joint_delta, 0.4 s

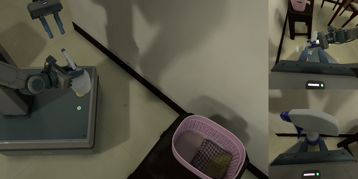R joints -23 -10 56 102 -36 -149, 232 3 533, 58 63 -51, 76 -65 6, 34. L joints -42 -3 100 58 -51 -89, 175 78 669, 34 -68 -65, -80 -57 17, 35. Torso joints 828. Camera 453 -541 1326, 1 49 -87, 100 -2 0

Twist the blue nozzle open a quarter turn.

R500500501500500500490 L514453448490552423500
